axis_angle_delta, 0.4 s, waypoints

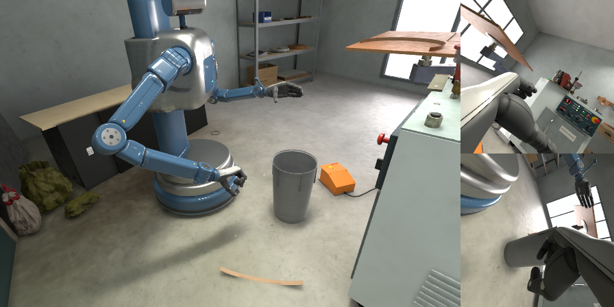R 408 -356 324, 59 1 -81, 27 94 20, 10, tips 24 44 154, 25 89 157, 9 62 106, -14 57 94, -30 55 85. L 617 152 694, 40 -91 -10, -87 -34 -35, 136, tips 21 15 175, 30 -148 177, 6 -149 178, -18 -150 173, -40 -147 146. Camera 633 -1420 1204, -21 83 -51, 97 22 -5

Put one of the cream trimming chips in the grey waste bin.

right position: -3.6 0.8 -7.8; rotation: 0.05 0.73 -0.68 28.1; gripper: 1.0; thumb: 0.0 0.0 0.0; index: 0.0 0.0 0.0; middle: 0.0 0.1 0.0; ring: 0.0 0.0 0.0; little: 0.0 0.0 0.0
left position: 0.0 0.0 0.0; rotation: -0.75 -0.65 -0.16 0.1
